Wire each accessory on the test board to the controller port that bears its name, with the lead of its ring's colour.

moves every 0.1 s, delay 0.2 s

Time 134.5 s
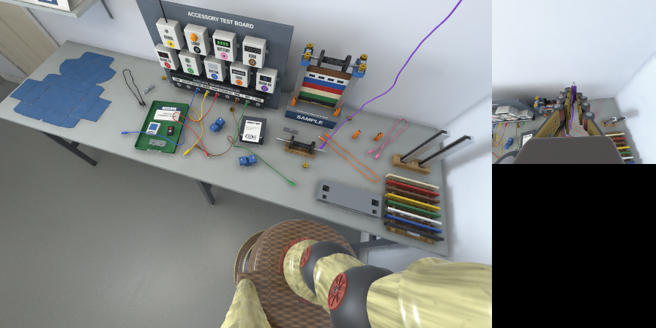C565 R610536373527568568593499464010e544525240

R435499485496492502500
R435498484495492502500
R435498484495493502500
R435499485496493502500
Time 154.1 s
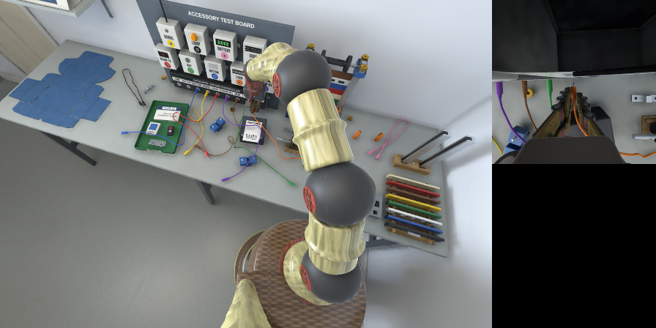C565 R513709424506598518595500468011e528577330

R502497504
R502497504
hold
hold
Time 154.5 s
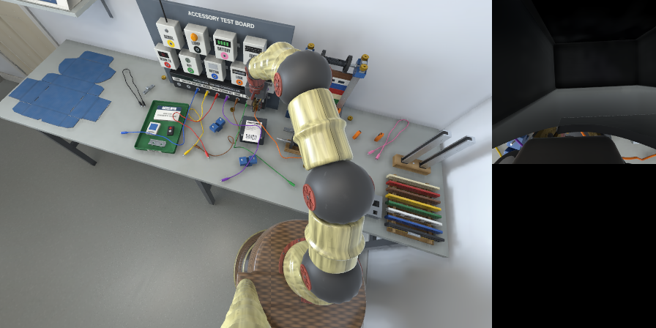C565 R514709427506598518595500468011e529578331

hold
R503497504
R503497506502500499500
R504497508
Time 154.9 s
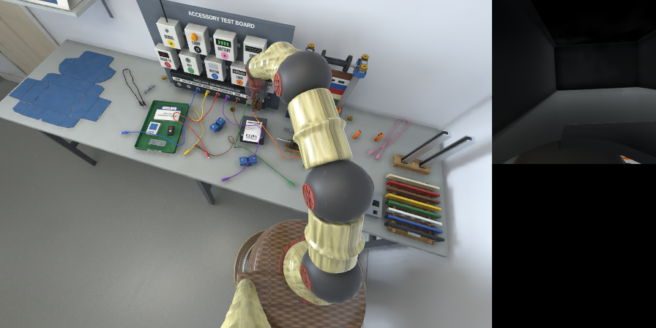C565 R515709428506598517595500468011e529579332

R504496509
R504496509
R504496507
R504496507
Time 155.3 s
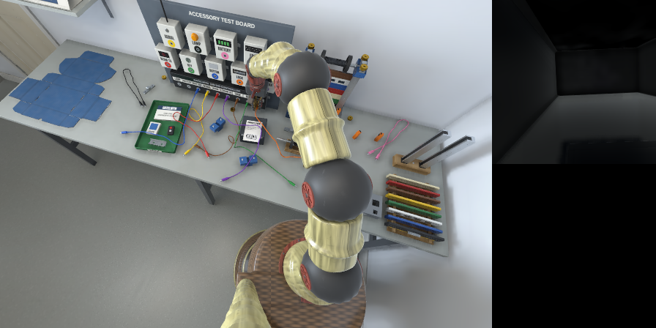C565 R515709429506598517595500468011e529580333

R503496506
R502497503
R501498500502500500500
R501498499501500500500
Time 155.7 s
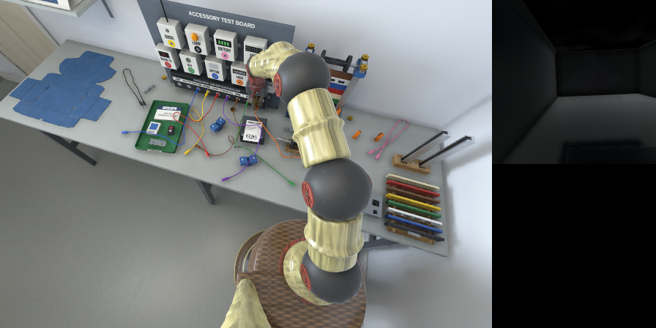C565 R516709430506598517595500468011e530580334

hold
hold
R502498499501500500511
hold
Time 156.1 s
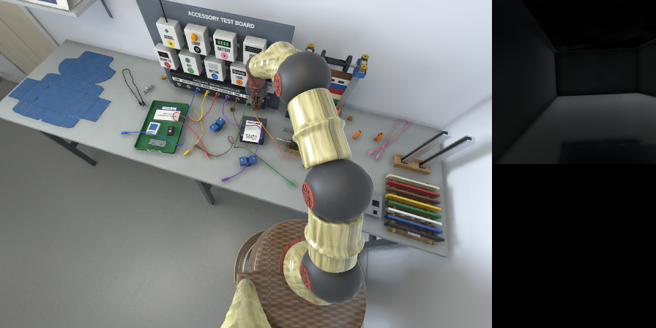C565 R515709429506598518595500468011e529580332

hold
hold
R501498499
hold
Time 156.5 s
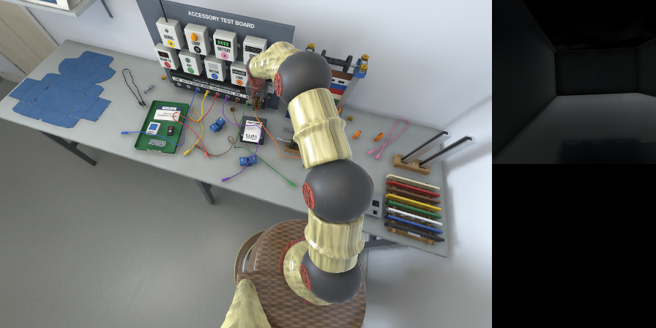C565 R515709429506598518595500468012e529579332

hold
hold
R500497498
R499491492
R498483484
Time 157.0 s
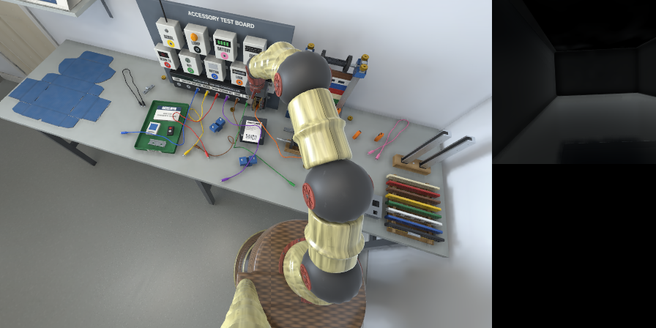C565 R515709428506598518595500468022e529579331

R501472476500499500500
R509465472
R528464475500497500500
R548469481499496500500
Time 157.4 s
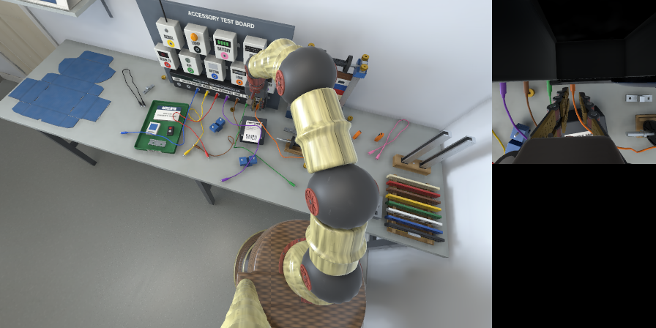C565 R515703423506598519595500469022e529572326

R561477485499495500500
R564484485499495500500
R565491483499495500500
R565494483499496500500
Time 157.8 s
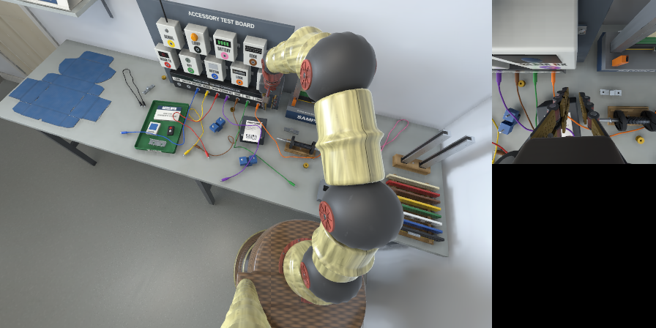C565 R531691415505598519597500474022e538560317

R565498483500496499500
R565500484500495499500
R564504484500495499500
R564509485500495499500
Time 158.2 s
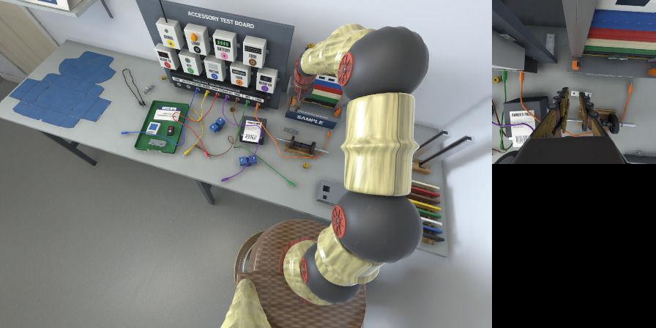C565 R557689408503598519598501480022e551556312

R562518484500495499500
R559524485500495500500
R550527487500496500500
R540527489500497499500
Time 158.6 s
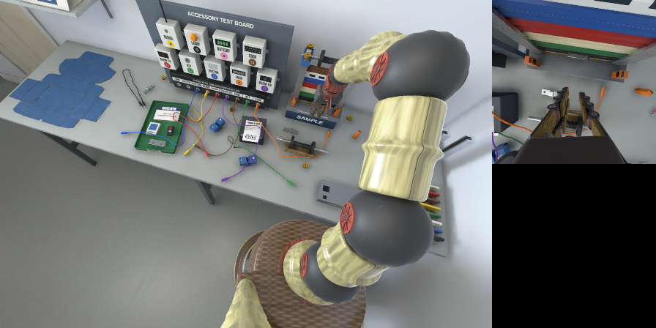C565 R580692403502598519599500487022e563557310

R527523492500497498500
R518516494
R509508497
hold
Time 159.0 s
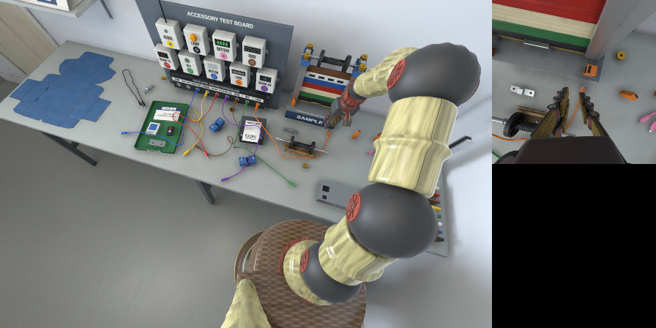C565 R599704397501598519600501493022e573563313

hold
R498498499500500500500
hold
hold
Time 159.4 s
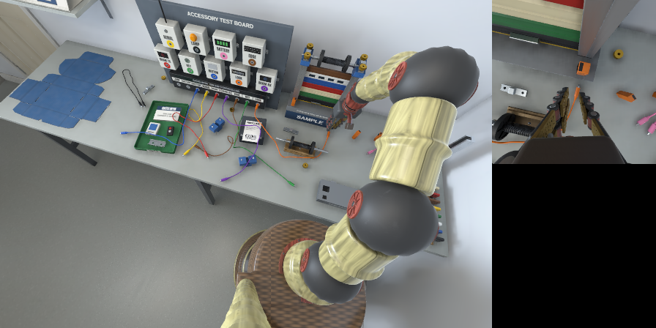C565 R603707397501598519600500494022e574565314

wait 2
R498498499
hold
R498498499
hold
